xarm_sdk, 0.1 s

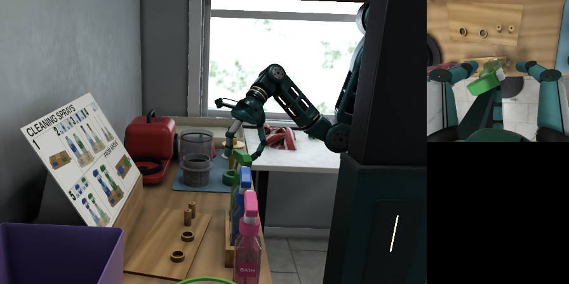R 66 366 248, -9 25 -96, 76 -61 -23, 77, tips 0 -49 152, 40 23 152, -40 23 153. Base. Camera -972 504 602, 95 -6 -30, -5 -100 3
arm.set_servo_cartesian([65.8, 366.1, 247.8, -166.6, -7.8, 49.7])
arm.set_gripper_position(445)
arm.move_thumb(0.0, -49.1, 152.3)
arm.move_index(39.6, 22.9, 152.3)
arm.move_middle(-39.9, 23.0, 152.6)
base.move(0.0, 0.0, 0.0)

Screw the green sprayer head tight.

arm.set_servo_cartesian([65.8, 366.1, 247.9, -166.6, -7.8, 49.7])
arm.set_gripper_position(628)
arm.move_thumb(0.0, -65.5, 152.3)
arm.move_index(55.6, 31.9, 152.3)
arm.move_middle(-55.5, 32.1, 152.6)
